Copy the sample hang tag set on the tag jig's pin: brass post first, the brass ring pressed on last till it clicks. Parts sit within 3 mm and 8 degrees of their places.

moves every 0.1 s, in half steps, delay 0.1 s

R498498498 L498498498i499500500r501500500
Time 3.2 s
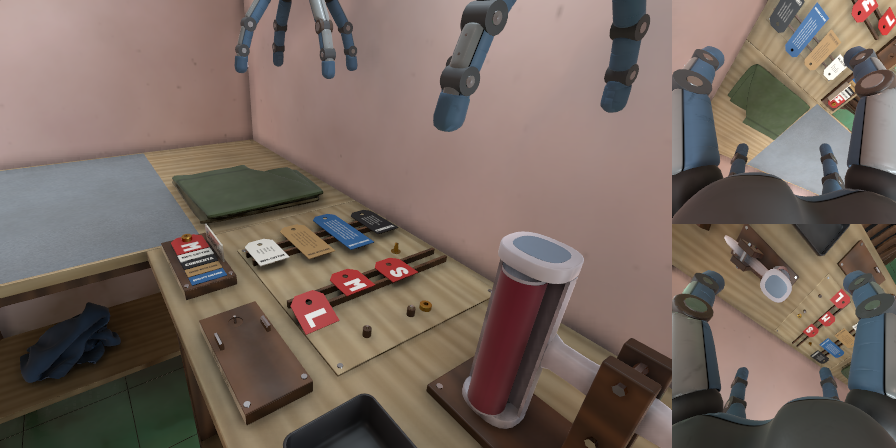C527 R544511337500600500451500587196t500390679i609500679m500609679r391500679e541453233 L483513442500600500549500413195t500610679i610500679m500390679r390500679e384454475

R500498496 L500500496500508500500t500494500i494500500m500506500r506500500
R500498494 L502504494500518500500t500488500i488500500m500512500r512500500
R503500490 L505508492500524500500t500489500i488500500m500512500r512500500
R507500486 L509510489500526500500t500491500i489500500m500511500r511500500
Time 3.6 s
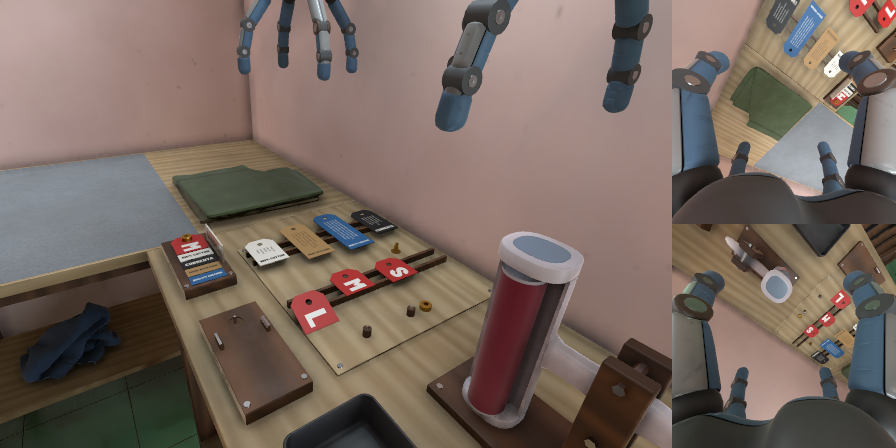C527 R545511336500600500451500587196t500390679i609500679m500609679r391500679e540453233 L483513441500600500541500409182t500601679i601500679m500399679r399500679e385455475

R511498481 L515518483500528500500t500494500i489500500m500511500r511500500
R516498473 L521526479500530500500t500495500i489500500m500511500r511500500
R518498469 L524530476502530500500t500495500i489500500m500511500r511500500e536514494
R518498469 L524530474502530498500t500493500i489500500m500511500r511500500e534514494
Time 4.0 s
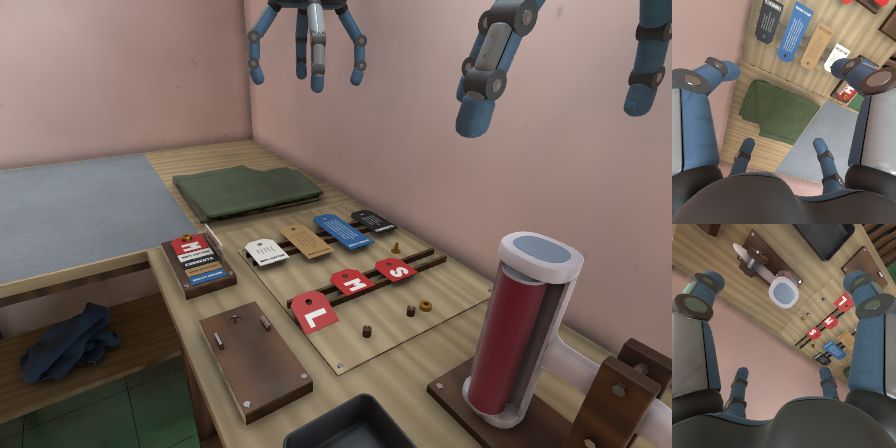C527 R548511332500600500451500587196t500390679i609500679m500609679r391500679e540453229 L487519437499600500519500402160t500593679i587500679m500412679r413500679e390458475

R516498469e494500476 L524530476500532498500t500492500i489500500m500511500r511500500e537516492
R516498469e494500478 L524530476500534500500t500491500i489500500m500511500r512500500
R518498469e493498479 L524530476500534500500t500491500i488500500m500511500r512500500
R516502469 L524532476500534500500t500491500i488500500m500512500r512500500
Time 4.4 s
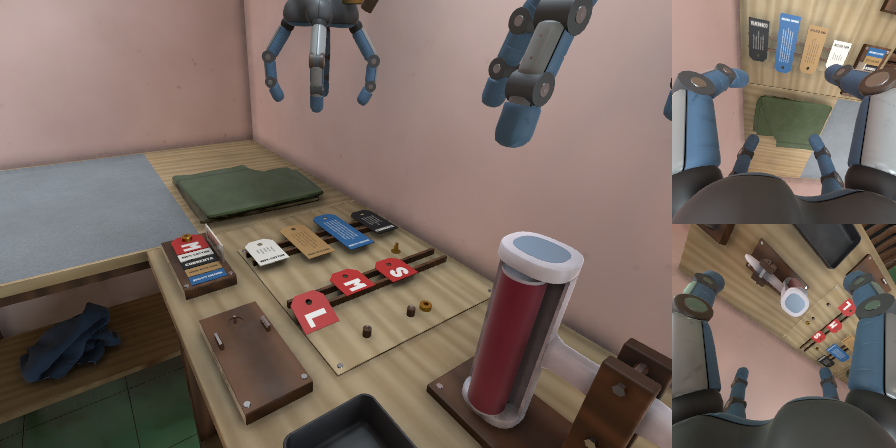C527 R552511325500600500451500587196t500390679i609500679m500609679r391500679e538453223 L493526432499600500493500400138t500583679i574500679m500425679r426500679e397460473

R518498469 L526530478500534498500t500491500i488500500m500512500r512500500
R518498471 L526530476500534498500t500491500i488500500m500512500r512500500
R516498471 L524530476500534500500t500491500i488500500m500512500r512500500e535516488
R516498469 L522530475500534500500t500489500i488500500m500512500r512500500e535508488
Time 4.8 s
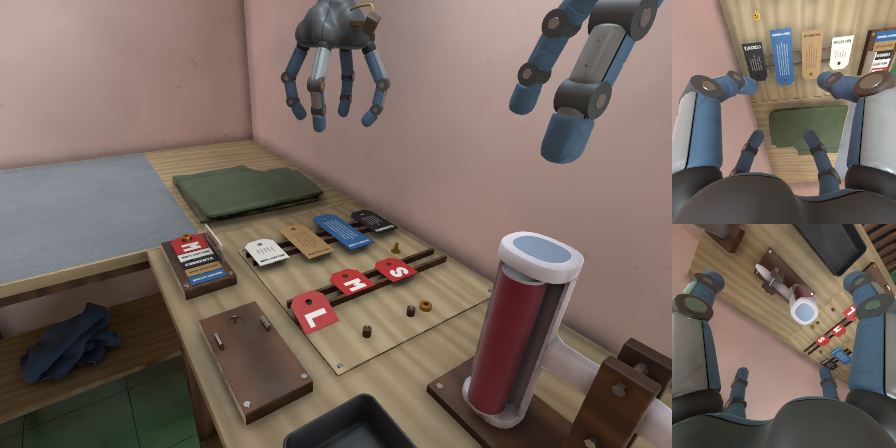C527 R557511318500600500451500587196t500390679i609500679m500609679r391500679e536454218 L499533427499600500467500406112t500571679i560500679m500439679r440500679e404465471

R516498469 L524530478500536498500t500488500i487500500m500513500r513500500
R518500471 L524532478500536498500t500488500i487500500m500513500r513500500
R518498473 L524530476500536500500t500487500i487500500m500513500r513500500
R516498471 L524530478500536500500t500487500i487500500m500513500r513500500
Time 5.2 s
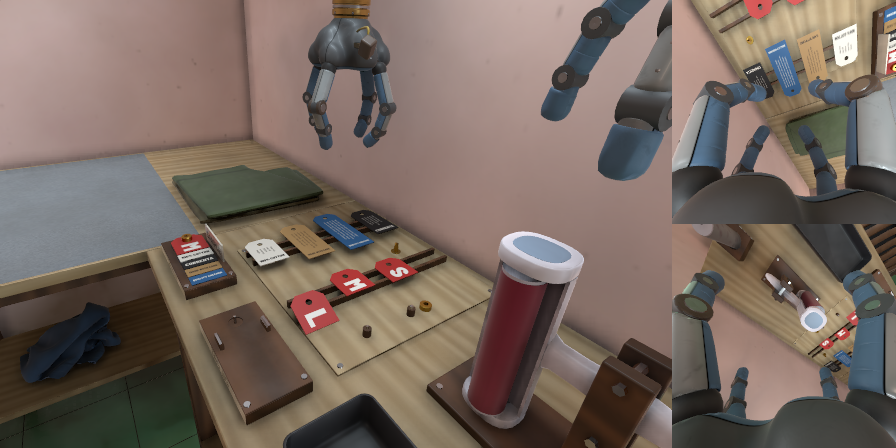C527 R561511312500600500451500587196t500390679i609500679m500609679r391500679e534454212 L505540422499600500442500419083t500557679i545500679m500454679r455500679e411468469

R516498469 L524530478500536498500t500487500i487500500m500513500r513500500
R516498471e493498485 L524530476500536498500t500487500i487500500m500513500r513500500e533512484
R516498471e493496485 L524530476500534500500t500487499i488500499m500513499r512500499e533510484
R518498471e493500487 L524530478500534500500t500487499i493500499m500507499r507500499e533514482
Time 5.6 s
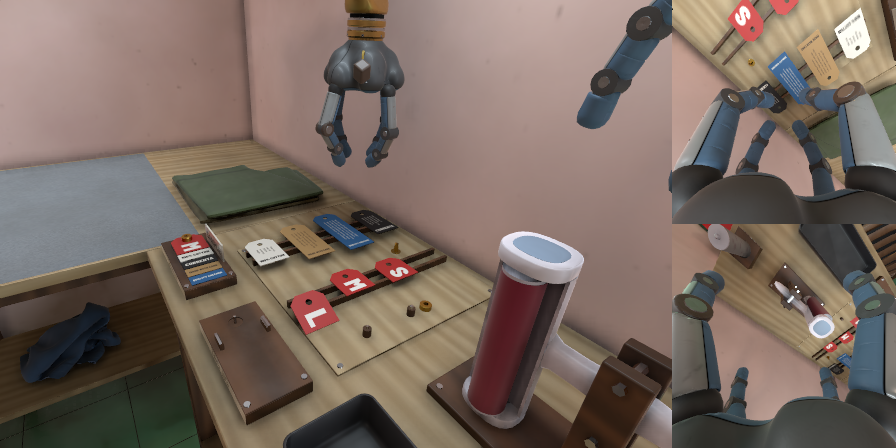C527 R565511305500600500451500587196t500390679i609500679m500609679r391500679e531455208 L511547417500600500421500438052t500540679i531500680m500469680r470500680e418471465

R518498471e495502490 L524532478500534498500t500487499i495500499m500505499r505500499e529514484
R516498471 L524532478500534498500t500494500i499500499r501500499
R516498471 L524530478500534500500t500494497i486500494m500514494r514500494
R516498471 L524528478500534500500t500499500i499500500m500501500r501500500
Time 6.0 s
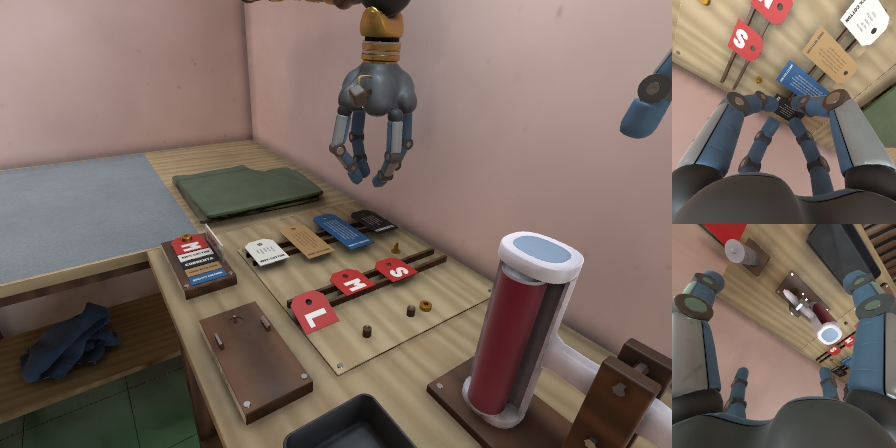C527 R570511299500600500451500587196t500390679i609500679m500609679r391500679e529455204 L517555411500600500408500461032t500527678i524500678m500476679r476500678e425473462

R516498471 L524530478500534498500t500497499i497500499m500504498r503500499
R516498471 L522532477500532498500t500487494i486500491m500515491r514500491
R514498475 L521530479500530500500t500500501i504500502m500496502r496500502e532508478
R514498477 L519526481500530500500t500500501i499500500m500500501r501500500
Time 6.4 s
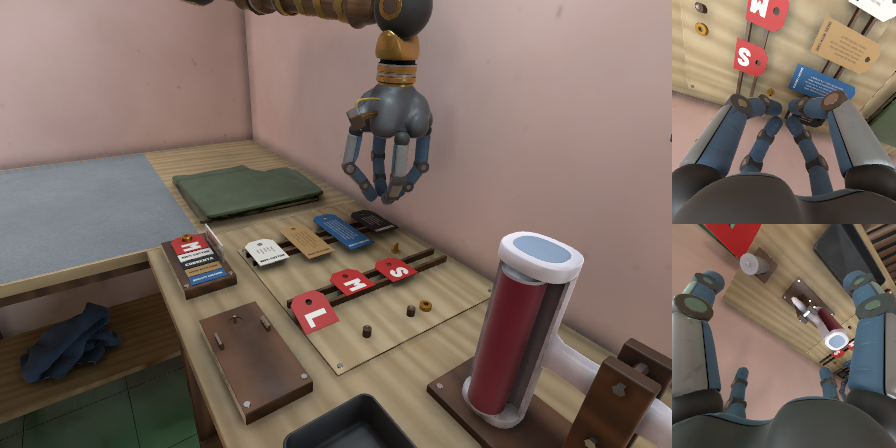C527 R574511292500600500451500587196t500390679i609500679m500609679r391500679e527455200 L522562406499600500401500486012t500519674i513500673m500487673r487500673e431477457

R511498481e496494494 L515520485500530498500t500495497i490500495m500509495r510500495
R507496486 L509516489498528498500t500501501i502500501m500498501r498500501
R503496492 L506508494498526498500t500503503i509500504m500492504r491500504
R500498494 L504506496500526500500
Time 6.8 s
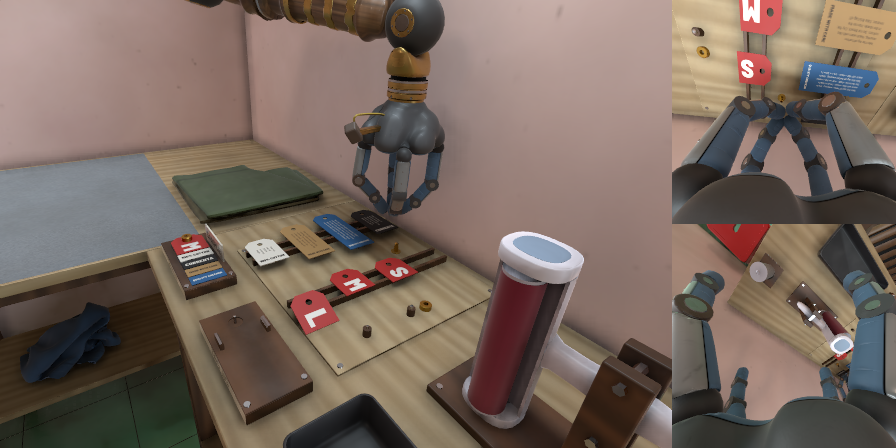C527 R577511288500600500451500587196t500390679i609500679m500609679r391500679e526454198 L526567403500600500400500509013t500519675i513501674m500486674r487501674e436477454

L502502496500518500500m500493503
L498500498500508498500
hold
hold
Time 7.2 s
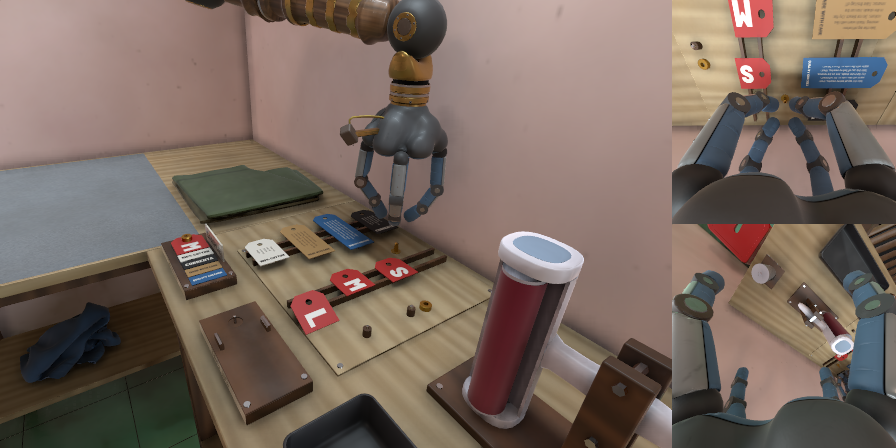C527 R577511287500600500451500587196t500390679i609500679m500609679r391500679e525455197 L527568402500600500402500521027t500524679i524500678m500477679r477500678e437478453

hold
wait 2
R494496502 L496496502
hold
hold
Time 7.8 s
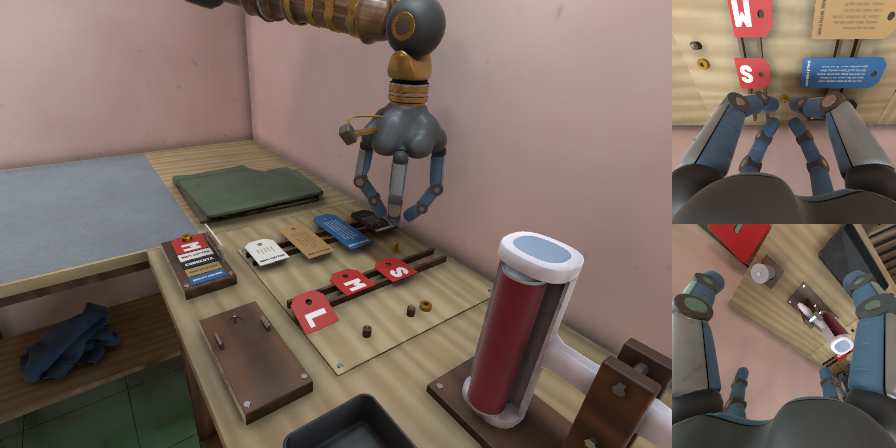C527 R577511287500600500451500587196t500390679i609500679m500609679r391500679e525455197 L527567402500600500402500520028t500524679i524500678m500477679r476500678e437478453

hold
L498504502
L500512502
L502520504
L504528506500498500500
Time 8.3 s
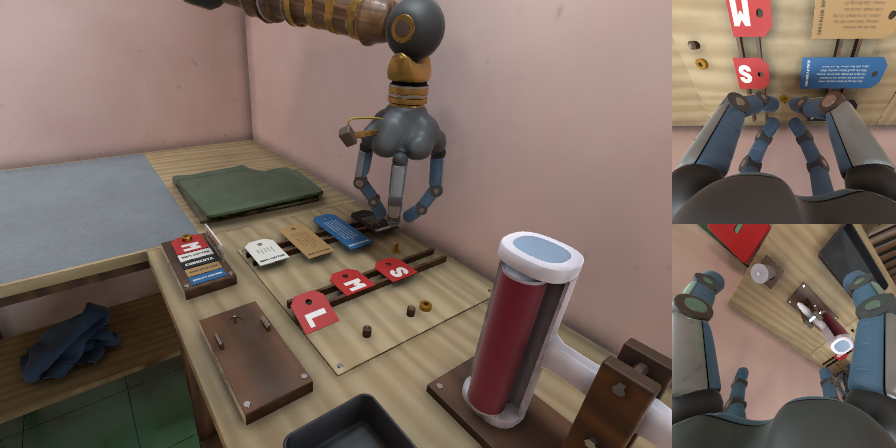C527 R577511287500600500451500587196t500390679i609500679m500609679r391500679e525455197 L527569403500600500402500520028t500524679i524500678m500477679r476500678e437479453

L505544508e513520487
L505554508
L504546506500500500500
L502532504
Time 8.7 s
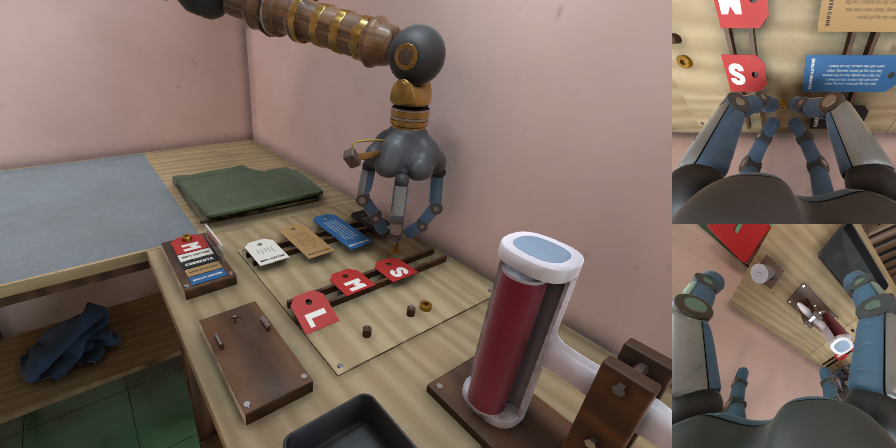C527 R577511287500600500451500587196t500390679i609500679m500609679r391500679e525455197 L529578404500600500402500519028t500524679i524500678m500477679r476500678e438483451

L500520502
L498514502
L496508500
L496506500
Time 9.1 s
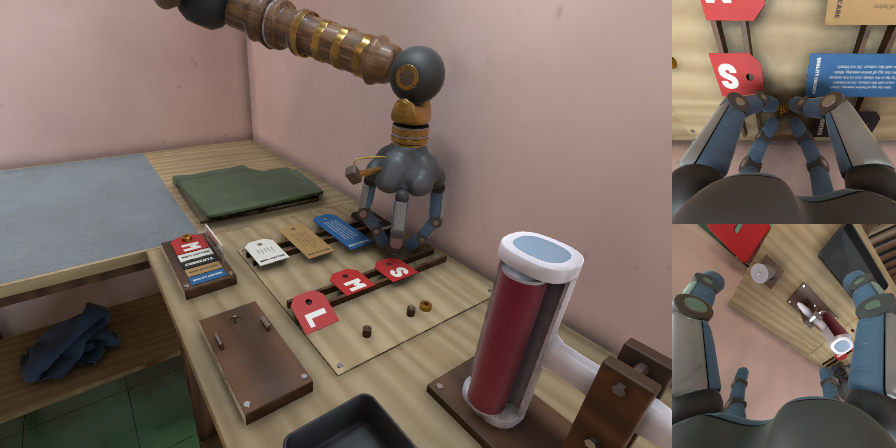C527 R577511287500600500451500587196t500390679i609500679m500609679r391500679e525455197 L529584405500600500402500520028t500524679i524500678m500477679r476500678e439487449

hold
hold
hold
Lt500494499i496500500m500505500r504500500
hold
